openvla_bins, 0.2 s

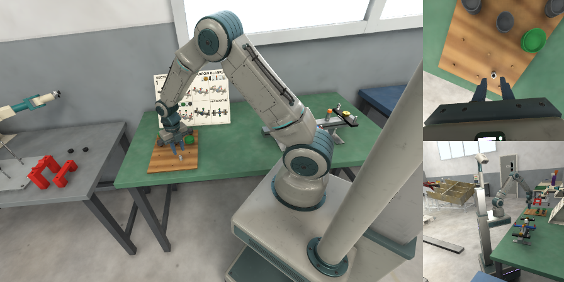R -149 40 891, 9 77 63, 81 -43 41, 29. Base. Camera 1451, -9 -77 -63

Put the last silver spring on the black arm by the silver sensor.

128 132 131 128 128 128 67 128 128 128
